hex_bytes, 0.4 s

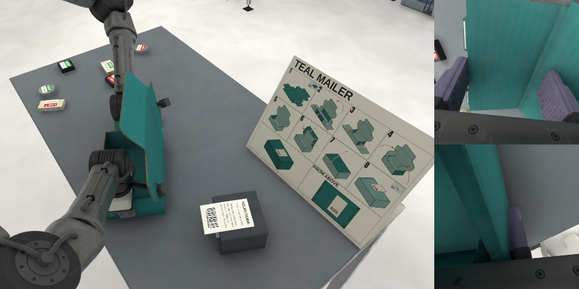R -227 720 446, 0 100 0, 12 0 -99, 9. L -256 708 782, -8 77 63, 9 64 -76, 83. Base. Camera 751, 0 73 68, 100 0 0

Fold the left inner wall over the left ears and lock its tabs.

800800800800800800FFF8067AC84B5FB8037FE007800800800
